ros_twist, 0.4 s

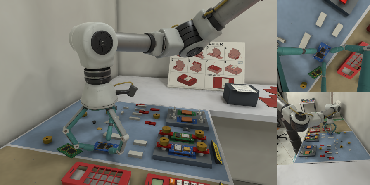R 488 -77 -7, -1 -5 -100, 0 100 -5, 48, tips 0 -31 168, 26 15 168, -26 15 168. Base. Camera 308 315 298, 21 -93 -30, -97 -22 2

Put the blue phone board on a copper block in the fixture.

twist: {linear: {x: 0.000, y: 0.000, z: -0.002}, angular: {x: 0.00, y: 0.00, z: 0.00}}
gripper: {position: 0.045}
thumb: {thumb_x: 0.000, thumb_y: 0.008, thumb_z: 0.000}
index: {index_x: -0.005, index_y: -0.003, index_z: 0.000}
middle: {middle_x: 0.005, middle_y: -0.003, middle_z: 0.000}
cmd_vel: {linear: {x: 0.000, y: 0.000}, angular: {z: 0.000}}
